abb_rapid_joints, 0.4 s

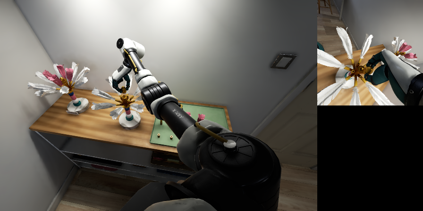R joints 63 22 47 49 -105 -73, 601 -341 1077, -1 0 -100, 35 94 0, 21, tips 15 27 124, 24 64 126, 6 63 125, -10 43 56, -22 42 51. Torso joints 448. Base. Head -46 46. Camera 50 -62 1552, 48 -50 -72, -72 -70 0
MoveAbsJ [62.9,22.0,47.3,48.8,-104.6,-72.8], vmax, fine, tool0;
g_MoveTo 21.3;
Set_thumb [15.5,27.3,124.3];
Set_index [23.7,63.9,125.5];
Set_middle [6.2,63.4,125.2];
Set_ring [-10.0,43.0,55.9];
Set_little [-21.8,41.6,50.6];
Set_torso [447.8];
Set_base [0.0,0.0,0.0];
Set_head [-45.7,45.9];

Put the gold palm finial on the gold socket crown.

MoveAbsJ [64.2,20.9,44.9,47.9,-104.1,-75.2], vmax, fine, tool0;
g_MoveTo 6.7;
Set_thumb [16.1,35.9,122.3];
Set_index [23.1,59.6,124.4];
Set_middle [6.1,59.2,124.2];
Set_ring [-10.1,43.2,55.8];
Set_little [-21.4,41.6,50.5];
Set_base [-0.1,0.2,0.0];
